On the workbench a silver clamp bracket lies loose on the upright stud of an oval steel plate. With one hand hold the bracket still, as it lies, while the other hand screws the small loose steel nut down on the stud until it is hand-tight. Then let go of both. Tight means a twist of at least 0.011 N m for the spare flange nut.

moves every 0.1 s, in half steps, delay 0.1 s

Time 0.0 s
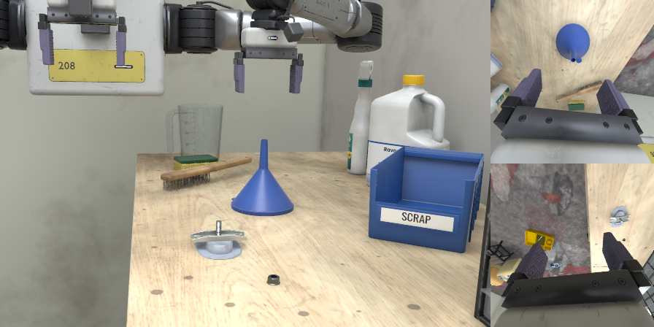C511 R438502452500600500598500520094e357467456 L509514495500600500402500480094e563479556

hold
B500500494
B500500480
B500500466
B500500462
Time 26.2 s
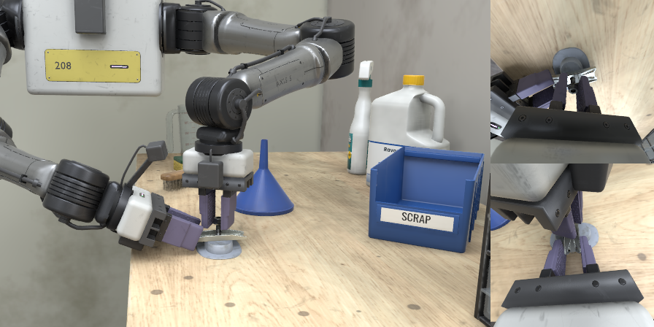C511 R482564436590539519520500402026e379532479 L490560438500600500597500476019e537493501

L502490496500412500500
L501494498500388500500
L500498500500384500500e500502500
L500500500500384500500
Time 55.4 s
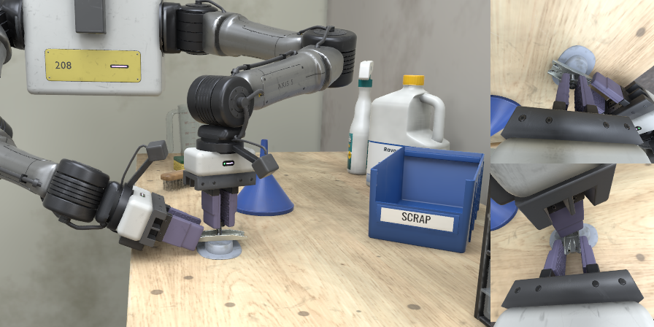C511 R482563436590539519520500402026e379532479 L490560438500600499409499459013e537496502

L498512504501626498500
L498512504502626501500
L498512504502626501500e500496500
L498512504500626500500e499492497
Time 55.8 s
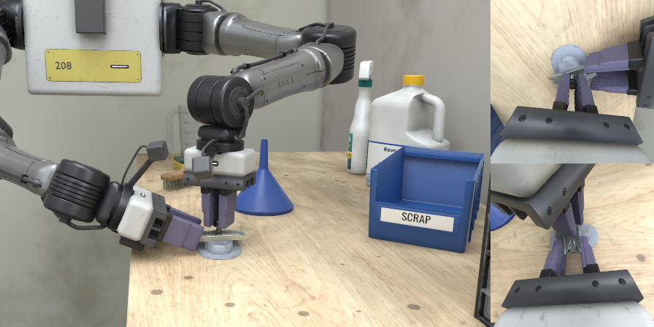C511 R482563436590539519520500402026e379532479 L490560438500600500411500546013e537495502

L498512506500628500500e499494497
L498512506501626498500e500498500
L498512506501626498500e497500497
L498512506502626501500e497498497
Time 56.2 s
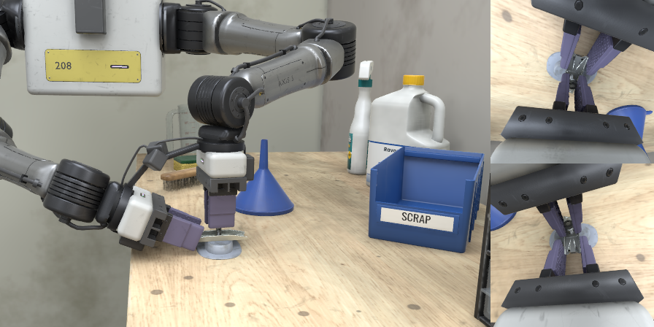C511 R482563436590539519520500402026e379532479 L490560438500600500480500598013e537493502

L498512506502628501500e497500497
L498512506500626500500e497502497
L498512506501626498500e497500497
L500512506501626498500e500498500
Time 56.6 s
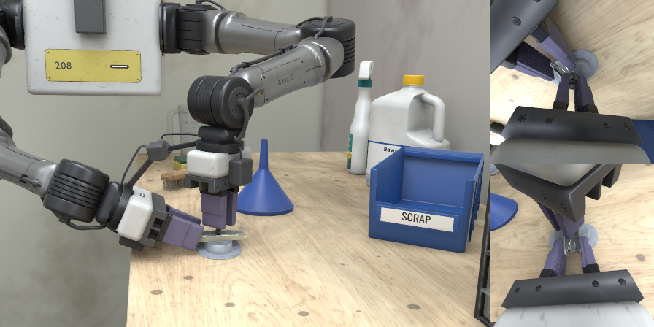C511 R482563436590539519520500402026e379532479 L490560437500600500565500576013e537492501

L500512506502626501500e500498500
L500512506502626501500e500498500
L500508504501600498500
L501504503501552498500
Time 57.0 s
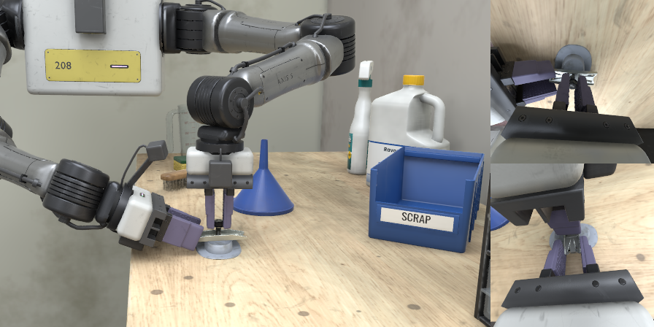C511 R482563436590539519520500402026e379532479 L490560437500600500600500498013e537491501

L502502501
L502500501
hold
hold
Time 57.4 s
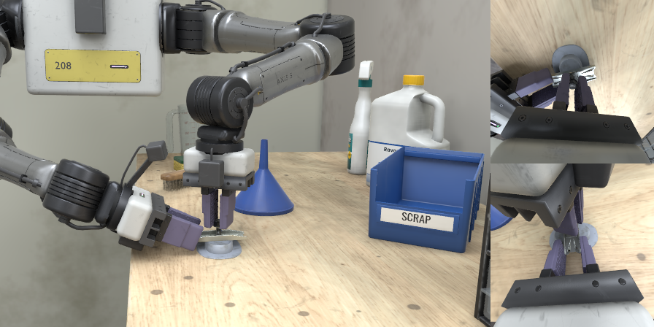C511 R482564436590539519520500402026e379532479 L490560438500600500597500475013e537491501

hold
L500500500500500500510
L500500500500500500506
hold
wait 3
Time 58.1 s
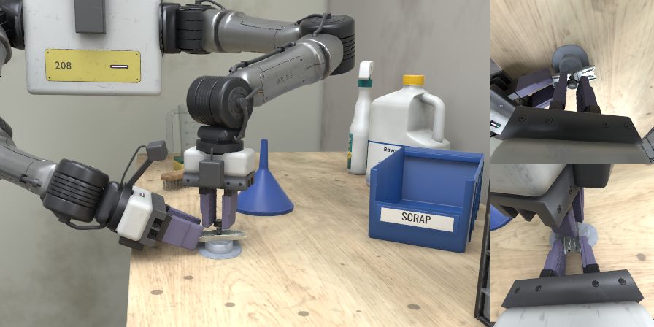C511 R482563436590539519520500402026e379532479 L490560438500600500597500475019e537491501

L500500500500476500500
L500500500500432500500
L500500500500398500500
L500500500500384500500e500502500
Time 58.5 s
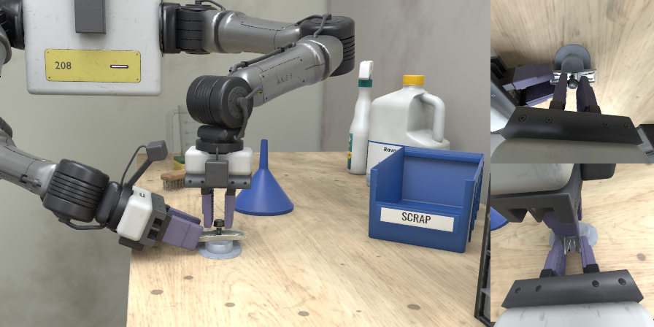C511 R482564436590539519520500402026e379532479 L490560438500600500600500506019e537491501

L500500500500382500500
L501500498500382500500
L500502500500384500500e500502500
L500500500500384500500
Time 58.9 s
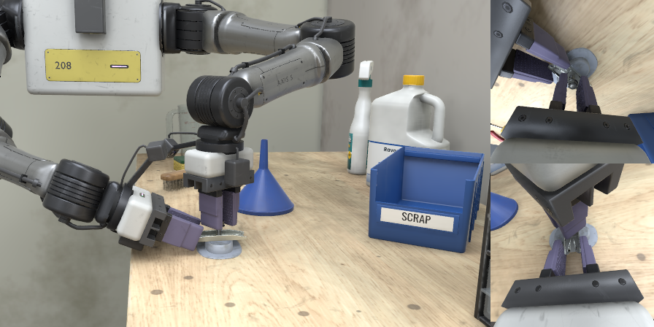C511 R482564436590539519520500402026e379532479 L490560438500600500562500578019e537493501

L500500500500384500500
L500500500500384500500
L500500500500384500500e500502500
L500500500500384500500
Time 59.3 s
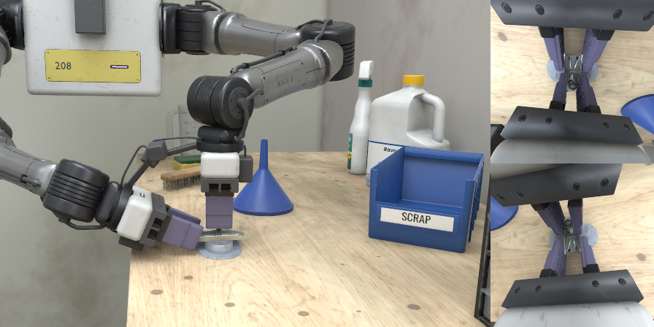C511 R482564436590539519520500402026e378532479 L490560438500600500484500599019e537494501

L500500500500384500500
L500500500500382500500e501504503
L500500500500382500500
L500500500500384500500
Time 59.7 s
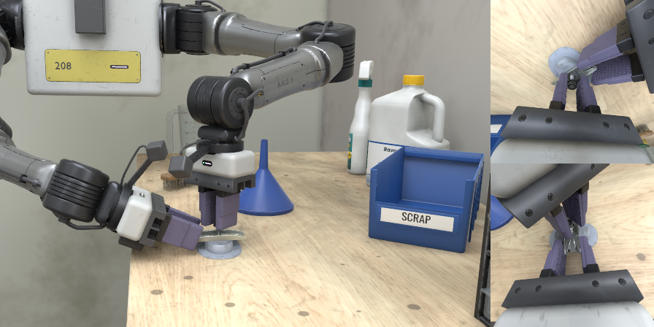C511 R482563436590539519520500402026e378532479 L490560438500600500415500553019e537494502

L500500500500384500500e500502500
L500500500500384500500
L500500500500384500500
L500502500500384500500
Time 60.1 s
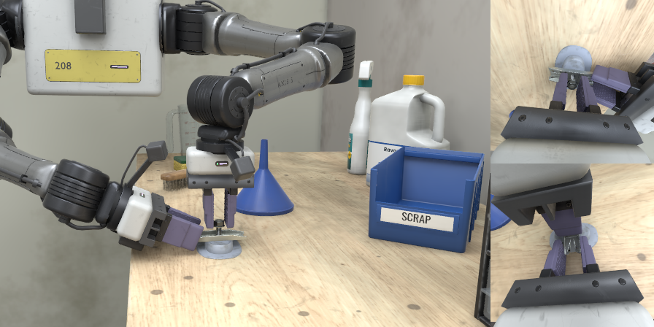C511 R482564436590539519520500402026e379532479 L490560438500600500404500473019e537495502

L500500500500408500500
L500500500500454500500
hold
L500500500
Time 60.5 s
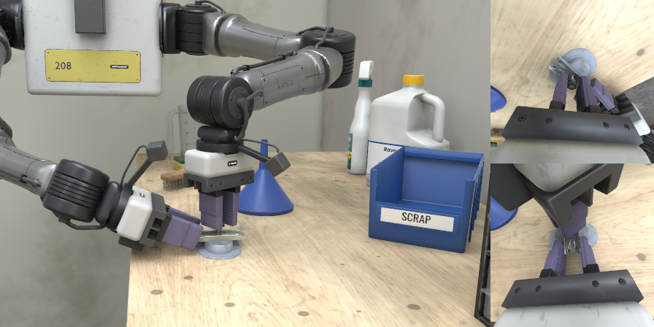C511 R482564436590539519520500402026e378532479 L490560438500600500430500429019e537497502

L500500500500500500500
hold
hold
L500500500500500500495
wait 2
L500500500500500500496
hold
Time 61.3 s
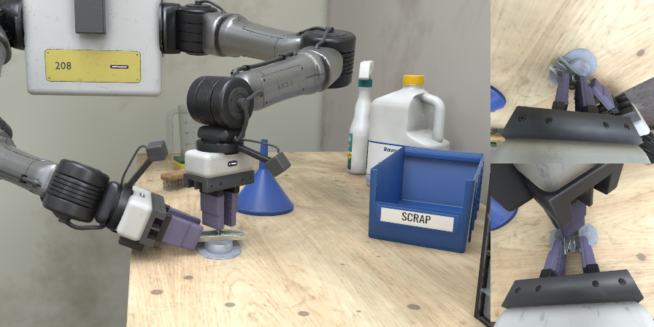C511 R482564436590539519520500402026e378532479 L490560438500600500430500429014e537497502

L500500500500500500496
L500502500500510500500e499494497
L499508502500524500505e499494497
L498510504500554500500
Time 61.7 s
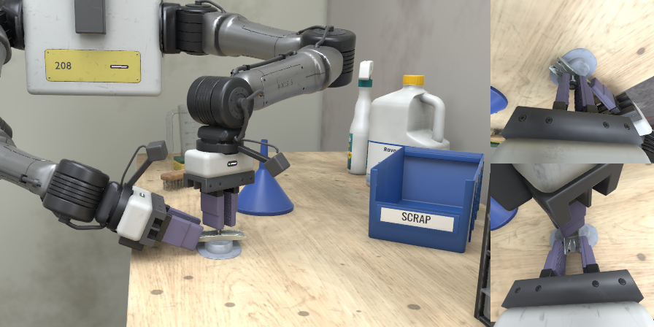C511 R482563436590539519520500402026e379532479 L490560438500600500427500432013e537497502

L498510504500590500500
L498512504500616500500
L498512504500624500500e499496497
L500512504502626501500e499492497
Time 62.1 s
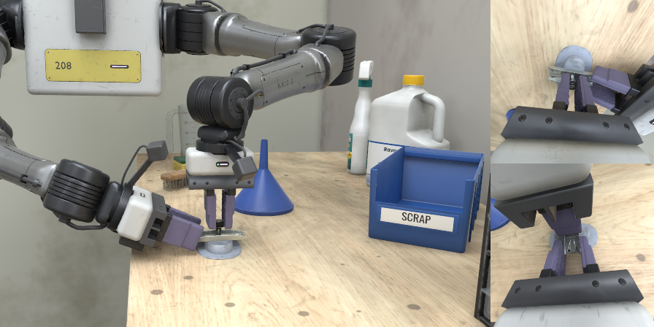C511 R482563436590539519520500402026e379532479 L490560438500600499400500491013e537496502

L500512504502626501500e499494497
L500512504501626498500e500498500
L500512504501626498500e497500497
L500512504500628500500e500498500
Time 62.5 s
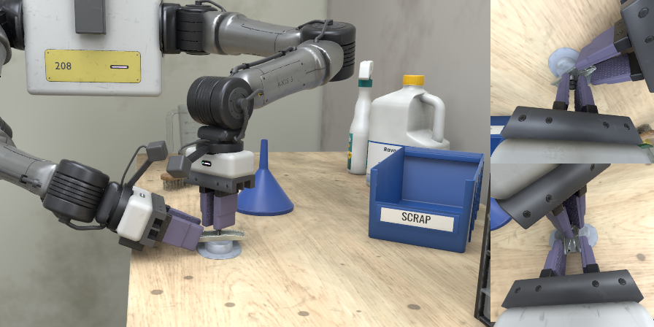C511 R482563436590539519520500402026e378532479 L490560438500600499431500572013e537494502

L500512504500626500500e500498500
L500512504501626498500e497500497
L500512504501626498500e497500497
L500512504500626500500e500500500
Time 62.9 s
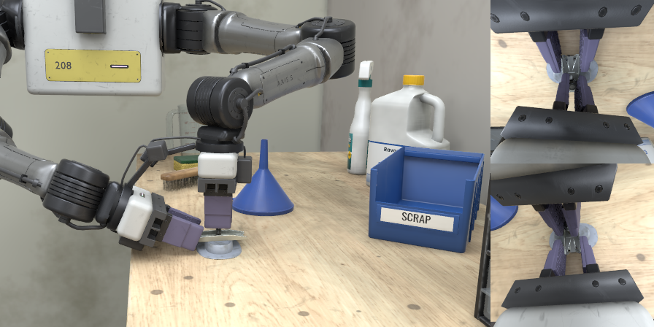C511 R482563436590539519520500402026e379532479 L490560438500600500514500599013e537493501

L501512503500626500500e500498500
L501512503501626498500e497500497
L501512503501626498500e497498497
L501512503500626500500
